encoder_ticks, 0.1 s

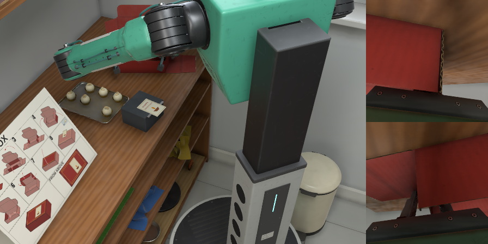R joints 61 -5 -105 57 29 -71 108, 668 62 840, 58 -23 -78, 38 93 1, 40. L joints 49 38 -79 70 41 -24 30, 744 259 847, 65 -25 -71, 37 93 1, 6. Torso joints 805. Base. Camera -883 567 1999, 68 -25 -69, -35 -94 -1
2738,1993,857,2693,2380,1235,3276,40,2611,2485,1149,2845,2519,1780,2391,6,805,0,0,2048

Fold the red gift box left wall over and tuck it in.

2741,2026,906,2738,2463,1239,3216,40,2596,2476,1159,2825,2494,1799,2401,7,805,0,0,2048
